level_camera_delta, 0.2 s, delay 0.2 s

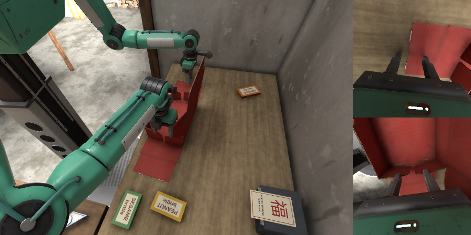R -69 551 377, 1 100 0, 95 -1 -32, 53. L 47 605 746, -3 99 -10, -31 -10 -94, 50. Base. Camera 633, -3 78 63, 100 3 0

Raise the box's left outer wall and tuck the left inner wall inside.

R498514500500500501503 L500517499500500500500 B500500500
